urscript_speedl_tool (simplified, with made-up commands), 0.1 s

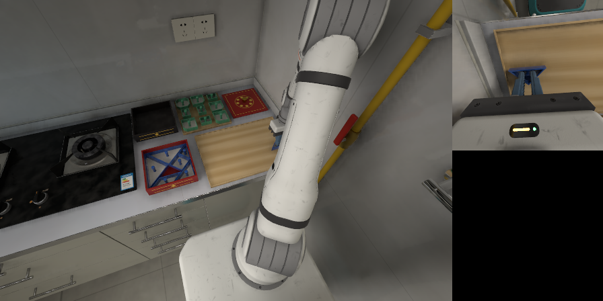R 223 646 530, 1 100 0, -95 0 -32, 11. Base. Camera 688, 0 80 60, 100 0 0

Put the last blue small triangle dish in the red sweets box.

speedl(in_tool([-0.002, 0.005, -0.053, 0.00, 0.00, 0.00]), a=5)
rq_move(238)
set_base([0.000, 0.000, 0.00])
